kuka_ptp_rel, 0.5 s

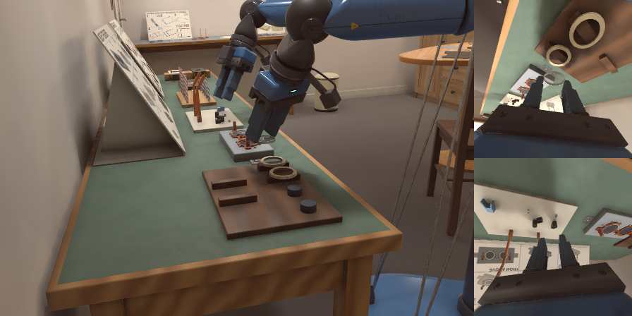R joints 25 3 86 24 -70 -54, 520 -327 83, 45 21 -87, -42 91 0, 26. L joints -16 7 81 20 -68 -48, 515 13 78, 24 -40 -88, 87 50 0, 38. Torso joints 815. Base. Camera 723 731 302, -20 -92 -35, -97 23 -4

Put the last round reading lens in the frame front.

R: PTP_REL {A1 -0.06, A2 -0.06, A3 0.12, A4 -0.04, A5 -0.01, A6 0.07}
L: PTP_REL {A1 -11.80, A2 7.35, A3 -11.46, A4 -3.97, A5 7.62, A6 11.00}
L: GRIP(34.4)
